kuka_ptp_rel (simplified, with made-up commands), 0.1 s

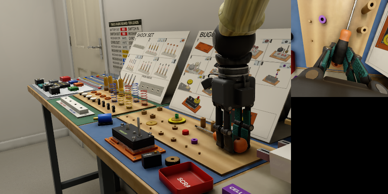R joints 112 34 36 90 -67 -51 157, 817 -284 21, 1 0 -100, 88 -48 1, 32. Torso joints 709. Camera 213 -557 291, 73 64 -24, 65 -76 -6

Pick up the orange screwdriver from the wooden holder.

PTP_REL {A1 -1.71, A2 1.56, A3 3.29, A4 0.02, A5 -2.61, A6 -2.12, A7 0.90}
GRIP(14.6)
